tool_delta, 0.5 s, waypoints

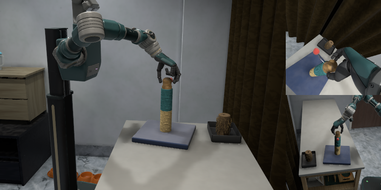R 121 289 1349, 0 100 -1, 100 0 -3, 50, tips 15 14 125, 24 79 125, 6 80 125, -10 41 64, -22 40 58. Base. Camera 574, 0 26 97, 100 -1 0

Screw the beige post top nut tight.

R500500501498500402499t500500500i500500500m500499500r500499502l500500500 B500500500
